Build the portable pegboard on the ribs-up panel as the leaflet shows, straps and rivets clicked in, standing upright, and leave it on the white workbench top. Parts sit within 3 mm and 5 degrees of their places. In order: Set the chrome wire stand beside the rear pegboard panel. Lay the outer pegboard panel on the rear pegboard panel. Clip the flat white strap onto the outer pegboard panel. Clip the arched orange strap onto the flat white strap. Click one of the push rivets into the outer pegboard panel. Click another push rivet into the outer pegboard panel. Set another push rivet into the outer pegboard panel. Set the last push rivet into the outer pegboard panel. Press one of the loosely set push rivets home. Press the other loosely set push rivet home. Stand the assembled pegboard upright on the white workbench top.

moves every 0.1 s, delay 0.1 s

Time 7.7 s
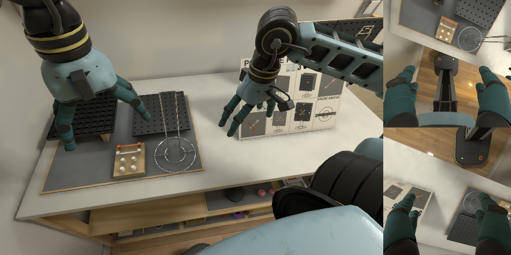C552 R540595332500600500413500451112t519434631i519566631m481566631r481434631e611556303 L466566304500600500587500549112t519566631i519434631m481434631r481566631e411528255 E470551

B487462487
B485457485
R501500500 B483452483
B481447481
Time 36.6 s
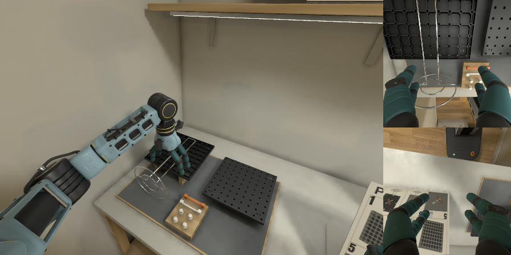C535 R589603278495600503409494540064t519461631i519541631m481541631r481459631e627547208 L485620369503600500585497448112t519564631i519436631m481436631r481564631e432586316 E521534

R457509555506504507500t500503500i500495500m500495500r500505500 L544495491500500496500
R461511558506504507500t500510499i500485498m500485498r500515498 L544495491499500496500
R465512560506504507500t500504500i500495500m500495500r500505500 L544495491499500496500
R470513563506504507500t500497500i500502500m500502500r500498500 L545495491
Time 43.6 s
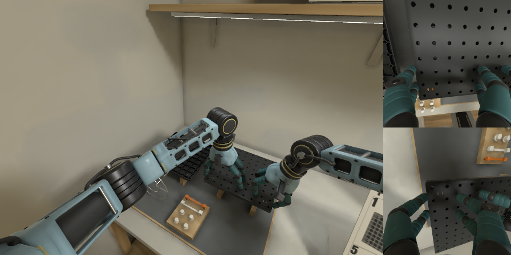C535 R560627342478595520418471548050t519458632i519525630m481525630r481458632e602553264 L531627360512599498585488448111t519564631i519437631m481437631r481564631e462587317 E521534

Rt500518499i500494499m500494499r500521498 B514545528
Rt500524497i500485496m500485496r500530495 Li500519504 B514544528
Rt500528495i500479493m500479493r500537492 Lm500520504 B511535522
Rt500522496i500489496m500490496r500529494 B506518512
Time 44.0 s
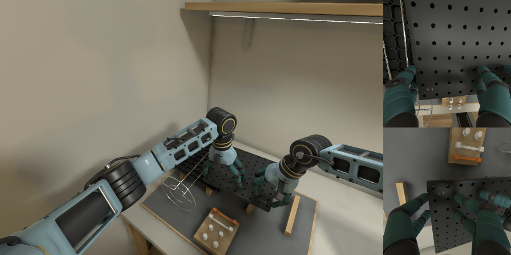C535 R561628341479596519417472549038t519462631i519517628m481516628r481462631e606552260 L532628359513599497585487448112t519564631i519436631m481436631r481564631e467587313 E521534

Rt500513498i500503501m500503501r500518497
Rt500508499i500511504m500511504r500512498 Lm500524506
Rt500507500i500512504m500512504r500510499 Li500524505m500525506
Rt500508500i500510503m500510503r500510499 Lm500525506
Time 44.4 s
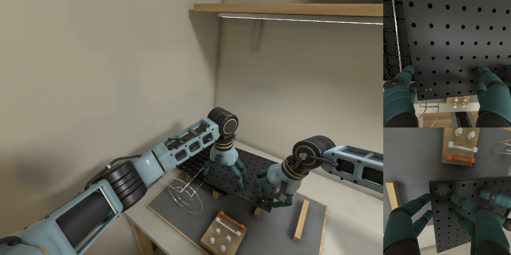C535 R561627341478596520418471549036t519463631i519516628m481516628r481463631e602552264 L531627359513599498585488448112t519564631i519434630m481434630r481564631e462587317 E521534

Rt500509500i500507502m500507502r500510500 Li500524505m500525506
Rt500510499i500505501m500505501r500511499 Li500523505m500525506
Rt500510499i500504500m500504500r500511499
Ri500503500m500503500 Li500522505
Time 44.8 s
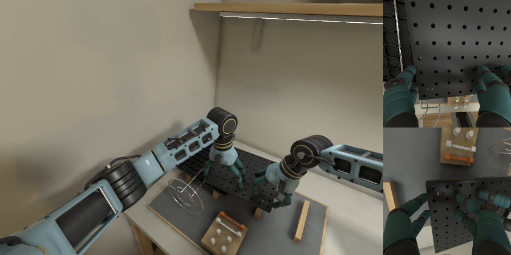C535 R561627341478596519417472549049t519458631i519524631m481524631r481458631e604552263 L532628359513599498585488448111t519564631i519437631m481437631r481564631e464587316 E521534

Rt500513500i500500499m500499500r500515499
Rt500518499i500494499m500494499r500521498
Rt500522498i500487497m500487497r500528496 Li500520504m500521504
Rt500526496i500483495m500483495r500534494 Li500519504
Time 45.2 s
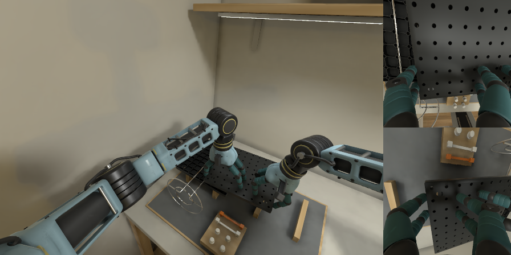C535 R560627342478596519417471549048t519458631i519523630m481522630r481458631e603552264 L531628359513599498585488448110t519564631i519438632m481438632r481564631e463587316 E521534

Rt500522497i500491497m500491497r500528495 Lm500521504
Rt500515498i500502500m500502500r500519497
R489497504t500510500i500509503m500509503r500514499 L504499496
R485497507t500509500i500510503m500510503r500511499 L500499500
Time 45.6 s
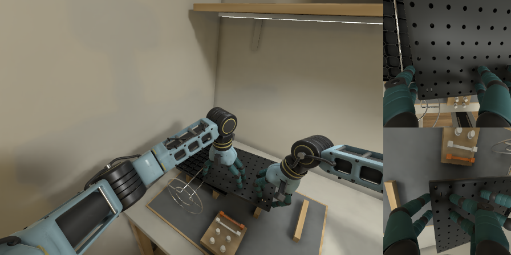C535 R561627341478596519417472549033t519464631i519514627m481514627r481464631e603552264 L531627359513599498585488448112t519564631i519435631m481435631r481564631e463587316 E521534

R477497512502501502500t500509499i500508502m500509502r500511499 L492499506500502498500
R470497517502502501500t500510499i500506501r500511499 L484498513500503498500i500522505m500524505
R463497523502503501500t500510499i500505501m500505501r500511499 L476498519500504497500
R457496527502504501500i500504501m500504501 L470498524500505497500
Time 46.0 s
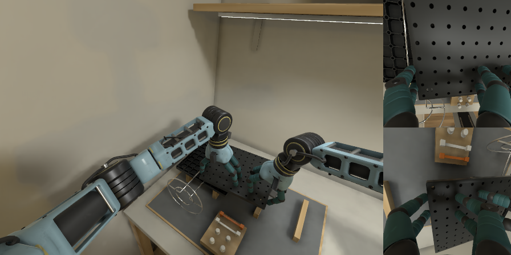C535 R556627345478596520418471550047t519459631i519523630m481523630r481459631e600553266 L527627363513599498584488447112t519564631i519436631m481436631r481564631e461587317 E521534

R453496530502504501500t500511500i500503501 L467498527500505497500m500523505
R451496530502505500500t500513500i500499500m500499500r500515499 L465498529500505498500i500521504
R452497529502505500500t500517499i500495499m500494499r500520498 L466498528500505498500
R454498527t500521498i500489497m500489497r500525497 L468499526500505498500
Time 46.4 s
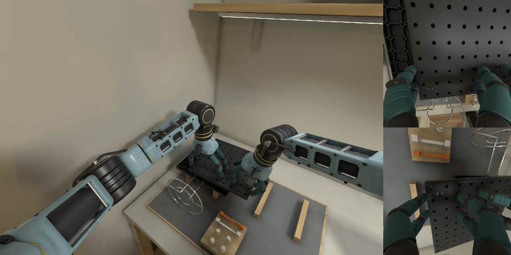C535 R545627353480596520420472553051t519458631i519525630m481525631r481458631e589555273 L516627372515599497581486443111t519564631i519437632m481437631r481564631e457585318 E521534

R460500524503504501500t500522498i500488497m500488497r500528496 L474501521501504498500i500520504
R466502519t500518498i500495499m500495499r500522497 L481504515501503498500m500521505
R475504513t500514499i500503501m500503501r500517498 L490505508
R483505508t500512499i500507502m500507502r500514499 L497506502
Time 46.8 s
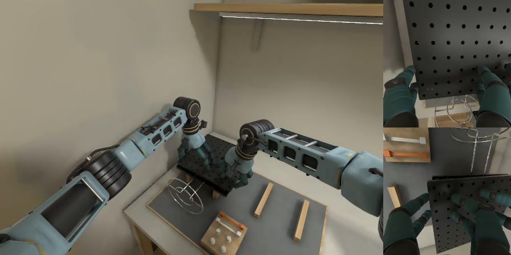C535 R535627360482596521422473556037t519462631i519515628m481515628r481462631e575558278 L507628380515599497579486440112t519564631i519435631m481435631r481564631e454583319 E521534

R489505504t500511499i500508502m500508502r500512499 L503505498m500523505
R492503502t500510499i500506501m500506501r500511499 L505504496
Ri500505501m500505501
Rt500511500r500512500 Lm500523505
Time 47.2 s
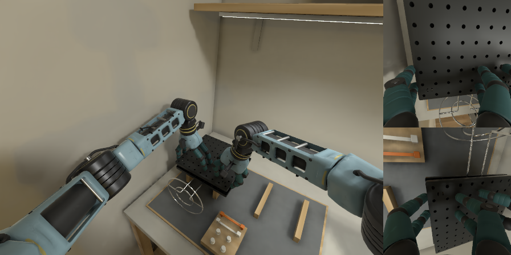C535 R533629361482596522422472556048t519459631i519523630m481523630r481459631e571560279 L505630381515599497579486440112t519564631i519435631m481435631r481564631e454583319 E521534

Ri500503501m500503501r500512500
Rt500513500i500501500m500501500r500514499
Rt500517499i500495499m500495499r500520498 Lm500523504
Rt500522497i500487496m500488496r500528496
Rt500527496i500481494m500481494r500535493
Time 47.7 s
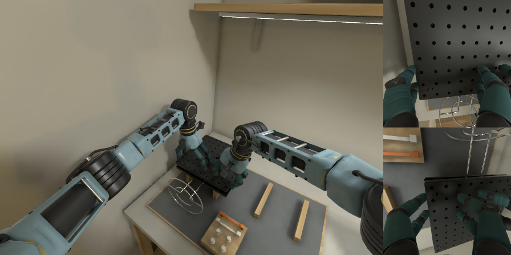C535 R533629361482596522422472556051t519457631i519525631m481525631r481457631e571560279 L505630381515599497579486440111t519564631i519436631m481436631r481564631e454583319 E521534

Rt500523497i500489496m500489496r500530495
Rt500516498i500501500m500501500r500520497 Lm500523505
Rt500511499i500509503m500509503r500514498 Li500524505m500525505
Rt500508500i500512504m500512504r500510499
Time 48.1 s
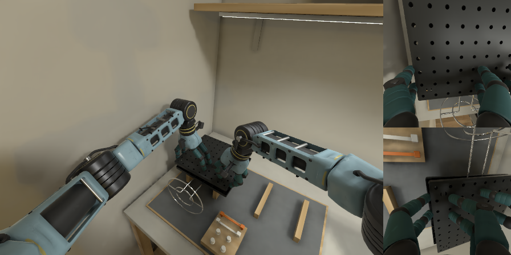C535 R533630361482596522422473556030t519465631i519511626m481511626r481465631e571560279 L505630382515599498579486440112t519564631i519434630m481434630r481564631e454583319 E521534

R494500500t500508500i500510503m500510503r500510499 L509500493
R495501499502501501500t500509500i500507502m500507502r500510500 L509501493500502498500i500524505
R497504498i500505501m500505501r500511499 L510504493i500524505m500525506
R498506497503501501500t500511499 L510506493501502499500
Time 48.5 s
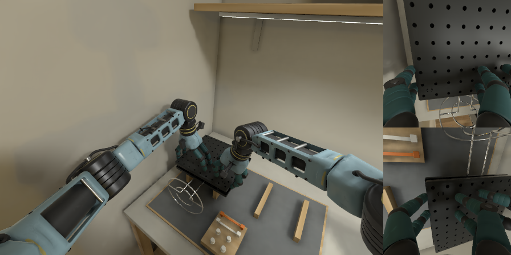C535 R533630361482596522422472556048t519459631i519523630m481523630r481459632e571561279 L506631381515599498579486440112t519564631i519436631m481436631r481564631e454583319 E521534

R498507497503501501500t500515499i500499499m500499499r500517498 L510507493501502499500
R497507498t500520498i500492498m500492498r500524497 L509507493
R496505499t500525496i500484495m500484495r500532494 L508505493m500522504
Rt500525496i500485495m500485495r500533494 L507504493i500521504
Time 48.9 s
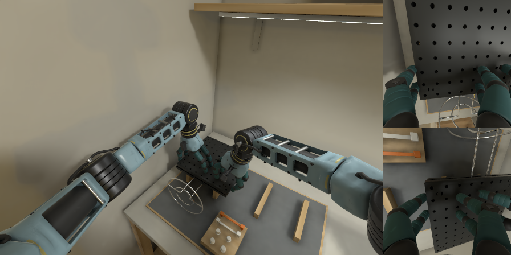C535 R534632361483596524423472557049t519458631i519523630m481523630r481458631e573561279 L506633381515599499578487439110t519564631i519437632m481437632r481564631e454584319 E521534

R495501500t500520498i500495499m500495499r500525496 L506502494
R495499500t500513499i500505502m500505502r500517498 L506500495
R496499499t500510499i500510503m500510503r500513498 L505500496
R497499498t500509500i500510503m500510503r500511499 L503500497
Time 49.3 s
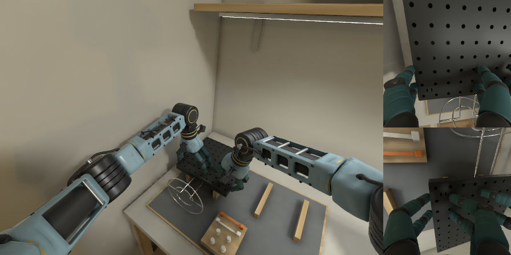C535 R534633360483596524423472557032t519464631i519513627m481513627r481464631e573561279 L506634381515599499578487438112t519564631i519435631m481435631r481564631e454585319 E521534

R498499498t500508500i500508502m500508502r500510499 L502500498
R499499498t500507500i500506501m500506501r500509499 L501500498m500523505
Ri500505501m500505501r500508500
R500499499t500506500r500507500 L502500497m500519504
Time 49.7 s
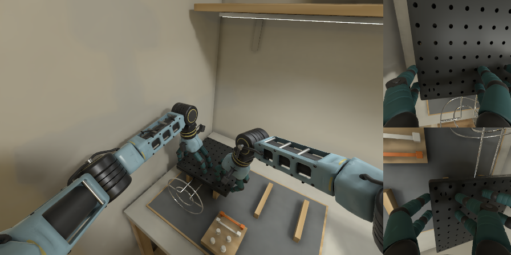C535 R534633360483595524423472557043t519464631i519523630m481523630r481463631e575561278 L506634382515599499578487438108t519564631i519440632m481440632r481564631e454584319 E521534

Ri500503501 L503500497i500516503m500516503
R500500499m500502500 L503500497i500514503m500515503
R500500498r500507500 L503500497i500512502m500513502
Ri500501500 L502500497i500510502m500511502
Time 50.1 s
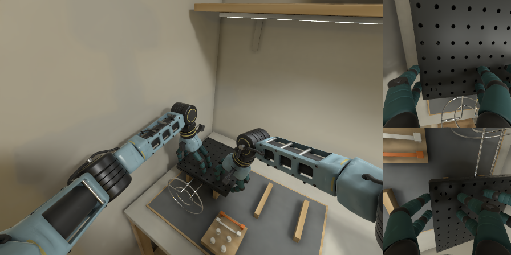C535 R535633360483595525423471557047t519463631i519526631m481526631r481463631e575560278 L505634382515599499578487438105t519564631i519443633m481443633r481564631e454584319 E521534

R500499498t500505500m500501500 Li500508502m500509502
R500499498i500501500 L502500498i500507502m500507502
R501499498r500505499 L501500498i500505501m500506501
R501500498 L500500499i500504501m500505501
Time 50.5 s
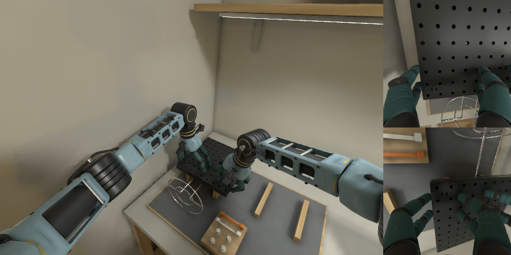C535 R535633359482595525423471557046t519465631i519527631m481527631r481465632e576560278 L505634382516599499577487438105t519564631i519443633m481443633r481564631e454584319 E521534

R502500497 L499500499i500503500m500503501
R503499496 L498500500i500501500m500502501
R503499496 L498500500i500499500m500500501
R503499497 L498500500i500498499m500499499
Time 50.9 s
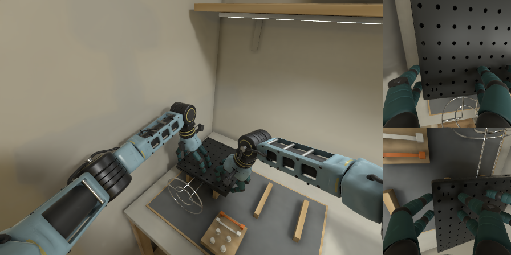C535 R535633359482595525423471557044t519467631i519527631m481527631r481467631e577560278 L505634383516599498577487438104t519564631i519443633m481443633r481564631e454584319 E521534

Rt500497500i500507500m500508500r500497500 Li500495499m500497499
R502499498 Li500494498m500496498
Rt500496500i500507500m500507500r500496500 L499499498m500494498
Li500497499
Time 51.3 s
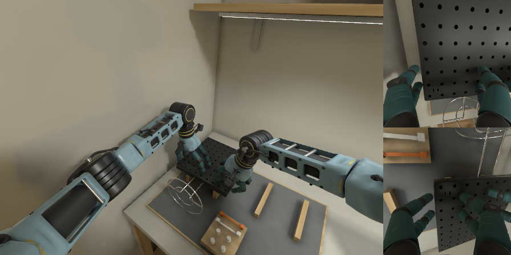C535 R536633358482595525423470556049t519466631i519532631m481532631r481467631e578560277 L504634383516599498577486438108t519564631i519439632m481441633r481564631e454584319 E521534

hold
hold
Li500499500
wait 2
R501499497
hold
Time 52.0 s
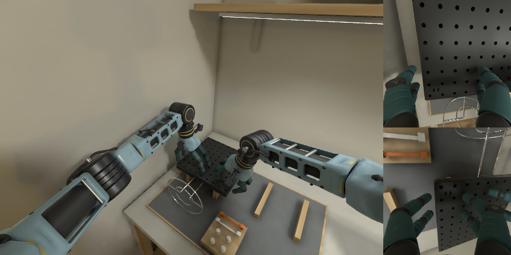C535 R536633358482595525423470556055t519464631i519535631m481535631r481465631e578560277 L504634383516599498577486438112t519564631i519436631m481437631r481564631e454584319 E521534

hold
L501499497
hold
hold
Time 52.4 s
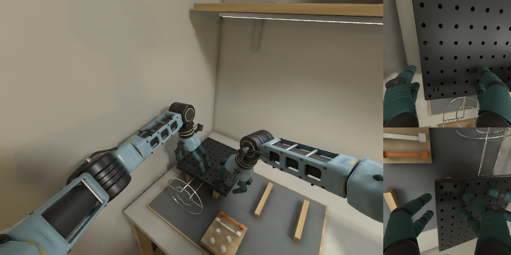C535 R536633358482595525423470556055t519464631i519535631m481535631r481465631e578559277 L504634383517599498577486438112t519564631i519436631m481437631r481564631e454584319 E521534

L500499498
R500497498 L500496498
R500490498 L500489498
R500481498 L500480498
R501470498 L500470498
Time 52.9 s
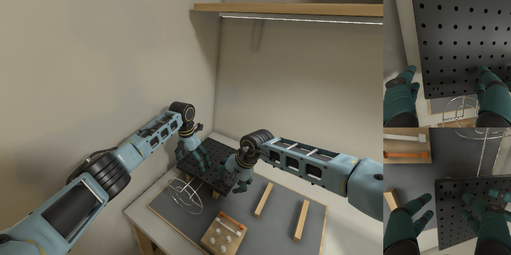C535 R536632358482595525423470556055t519464631i519535631m481535631r481465631e578559277 L504633383517599498577486438112t519564631i519436631m481437631r481564631e454584319 E521534

R501462498 L500463498
R501458498 L500458498
R501459498 L500459498e503480506
R500466498 L500465498e502481505
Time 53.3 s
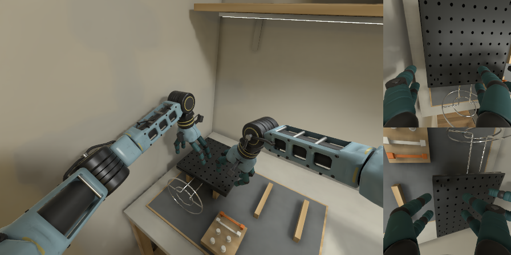C535 R536621358482595525423470556055t519464631i519535631m481536631r481465631e580554276 L504622383517599498577486438112t519564631i519436631m481437631r481564631e453581320 E521534

R500474498 L500474498
R500484499 L500484498
hold
hold
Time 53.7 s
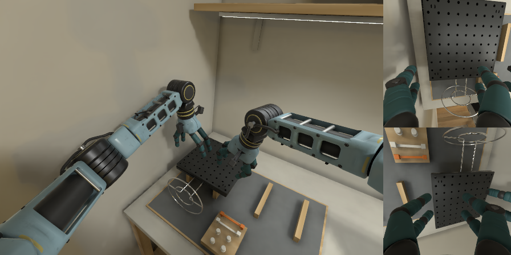C535 R536613358482595525423470557055t519464631i519535631m481536631r481465631e580549276 L504614383517599498577486438112t519564631i519436631m481437631r481564631e453576321 E521534

hold
hold
R505496490501499499500 L501498498t500495500i500505500m500505500r500494500
R511492480502497498500 L501497498
R521487466503493496500 L501496498t500495500r500494500
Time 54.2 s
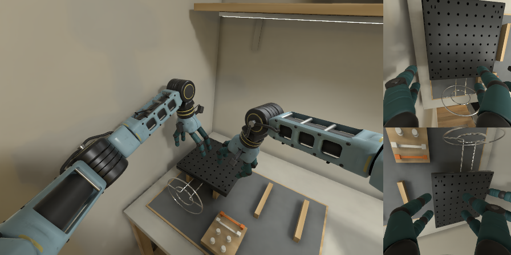C535 R537613357482595525423470556055t519464631i519535631m481536631r481465631e581549275 L504614383517599498577486438106t519561631i519438631m481439631r481561631e453576321 E521534

R530482453503490494500 L501494497t500495500i500504500m500504500r500495500
R536479444503488492500 L501493497i500504500m500504500
R539477439503487492500 L500493497t500497501i500505501m500505501r500494501
R539477437503487491500 L500493498t500489501i500517502m500517502r500482502
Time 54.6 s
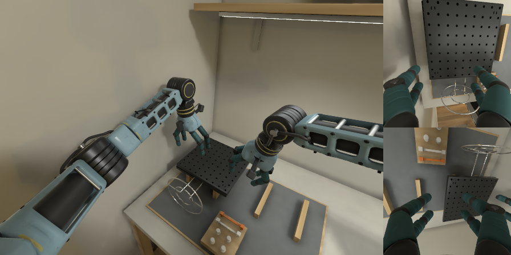C535 R545608344486595528416473547055t519464631i519535631m481536631r481465631e593541268 L504612383516599498577486438095t519555631i519443632m481444631r481555631e453575321 E521534

R540477436503487491500e544477448 L500493498t500500499i500501500m500500499r500501500
R539476436502487491500 L500493499t500503499i500497499r500505499
R539476436502486490500 L500492498i500493498
R539476436501486490500 L500493498
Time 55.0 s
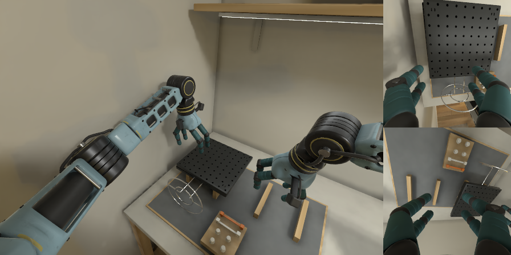C535 R557601326490595531408480534055t519464631i519535631m481536631r481465631e608534252 L504611383516599498577486438090t519554631i519447632m481447631r481552632e453574322 E521534

R539477436501486490500 L500493498m500498500
R539477436501487490500 L499493498
R539477436501487490500 L499493498
R539477438501487490500 L499493499
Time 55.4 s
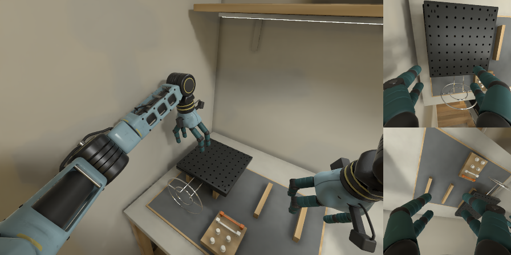C535 R569594307495594532403488520055t519464631i519535631m481536631r481464631e618533233 L504609383516599498577486438094t519555631i519445631m481445631r481555631e453573322 E521534

R537479441501488490500 L500493499
R530482451500490492500 L500494499
R522487462500492493500
R513492477
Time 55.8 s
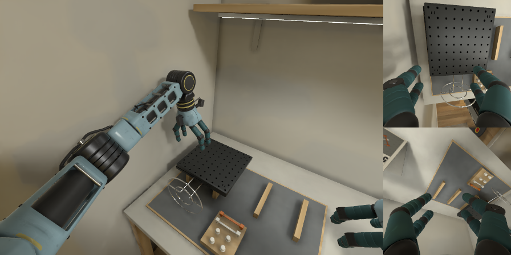C535 R580587291500594534400497508055t519464631i519535631m481536631r481464631e625541212 L504607383516599498577486438094t519555631i519445631m481444631r481555631e454572323 E521534

L498499499
hold
hold
R500499498
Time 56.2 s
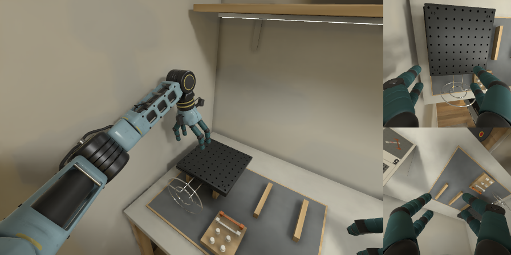C535 R582586287501594534400500504055t519464631i519535631m481536631r481464631e626545206 L504606383516599498577486438094t519555631i519445631m481444631r481555631e454572322 E521534

hold
hold
hold
L499500499
R498499500
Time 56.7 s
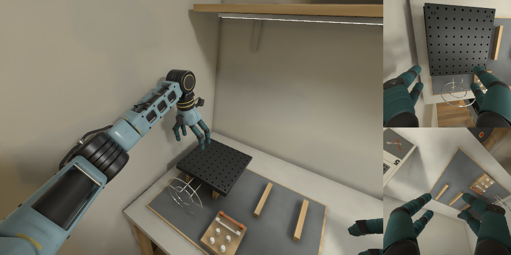C535 R583586286502594534400500505055t519464631i519535631m481536631r481464631e626545206 L504606383516599498577486438094t519555631i519445631m481444631r481555631e454572322 E521534

hold
hold
L498499499
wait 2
B500499496
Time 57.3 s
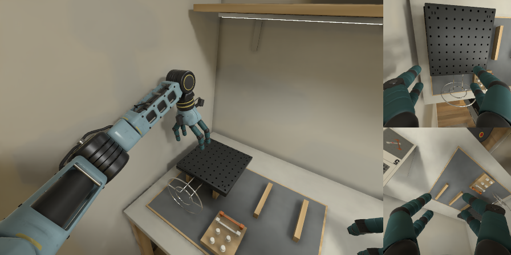C535 R582586286502594534400500505055t519464631i519535631m481536631r481464631e626544206 L504606383516599498577486438094t519555631i519445631m481444631r481555631e454572322 E521534

B499495486
B498489470
L502499497 B497483454
B497479441
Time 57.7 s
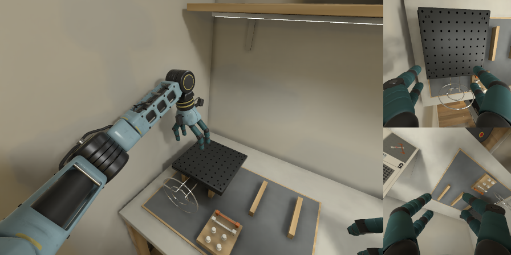C535 R583586286502594533400501505055t519464631i519535631m481536631r481464631e627544205 L504607383517599498577485438094t519555631i519445631m481444631r481555631e455572321 E521534

B496475432
B495473427
B494473426
B495475428
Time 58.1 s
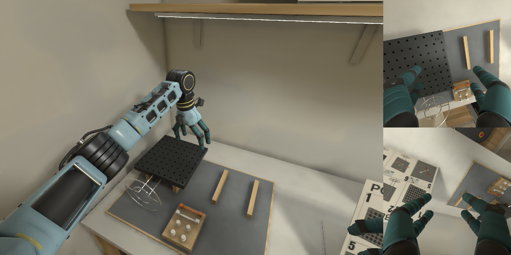C535 R582586286502594534400500505055t519464631i519535631m481536631r481464631e625544206 L504607383516599498577486438094t519555631i519445631m481444631r481555631e453572322 E521534

B496477435
B496481446
B497485460
B499491476
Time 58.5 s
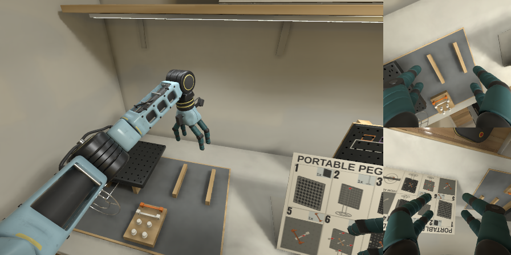C535 R582586286501594534400500505055t519464631i519535631m481536631r481464631e625544206 L504606383516599498577486438094t519555631i519445631m481444631r481555631e453572323 E521534

hold
hold
hold
hold
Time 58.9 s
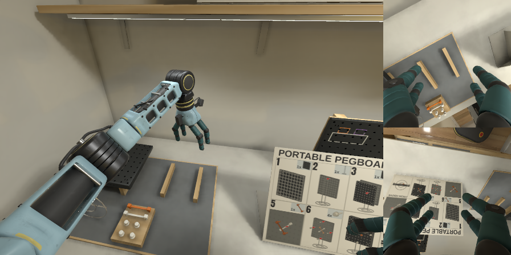C535 R582586287501594534400500505055t519464631i519535631m481536631r481464631e625544207 L504607383516599498577486438094t519555631i519445631m481444631r481555631e453572323 E521534

hold
L496499492503508501500
L489501488506518501500
L479502481511531502500
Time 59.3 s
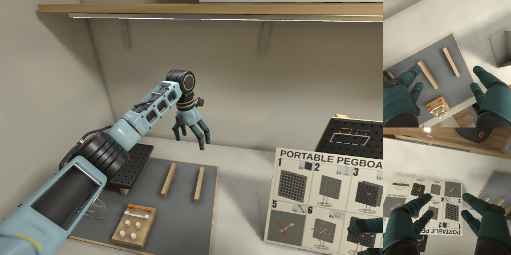C535 R582586286502594534400500505055t519464631i519535631m481536631r481464631e625544206 L504606383516599499576486437094t519555631i519445631m481444631r481555631e453572322 E521534

L472503475514541502500
L469503470516547503500
L468504467516550505500
L468504466516552507500
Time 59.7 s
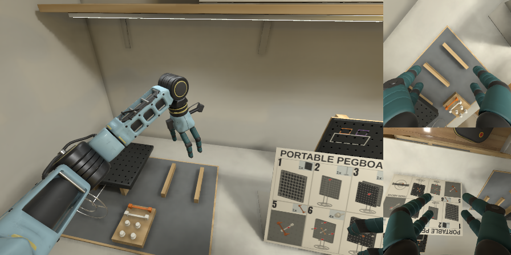C535 R582586286501594534400500505055t519464631i519535631m481536631r481464631e626544206 L497607377515599506549498413094t519555631i519445631m481444631r481555631e440579320 E521534

L468504466515552508500
L468504466515553509500e448500479
L467504467515552510500e448494477
L467504467515552512500
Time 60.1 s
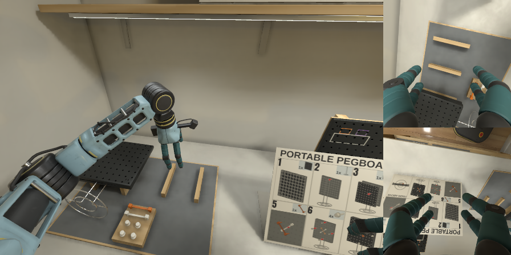C535 R582586287501594534400500505055t519464631i519535631m481536631r481464631e626544206 L488608368514598516497517401094t519555631i519445631m481444631r481555631e423582315 E521534

L467504466515552514500
L468504466514552515500
L468504466514551516500
L468504467514551517500
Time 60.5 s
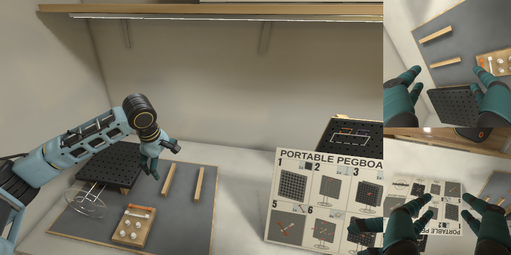C535 R582586287502594534400500505055t519464631i519535631m481536631r481464631e626544206 L478609358512596526444529422094t519555631i519445631m481444631r481555631e408578307 E521534

L468504467514550519500
L468504467514550520500
L469504467513549521500
L470509469512546521500
